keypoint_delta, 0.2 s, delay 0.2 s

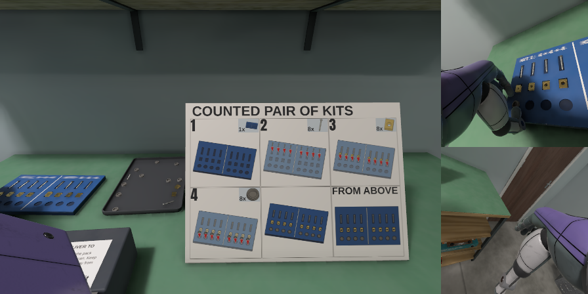R 425 131 -230, 12 98 12, 69 -17 70, 96, tips 15 -12 123, 21 106 124, 4 106 125, -13 107 122. L -581 354 401, -2 100 3, 49 4 -87, 13, tips 18 -27 107, 18 -66 108, 6 -43 74, -10 -40 66. Base. Head 45 27. Camera 370, 0 45 89, 100 0 0

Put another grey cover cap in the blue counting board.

R500500500t500500500i500500500m500500500r500500500 L535471518500500496499500506t500501500i500500500m500500500r500500500 B500500500
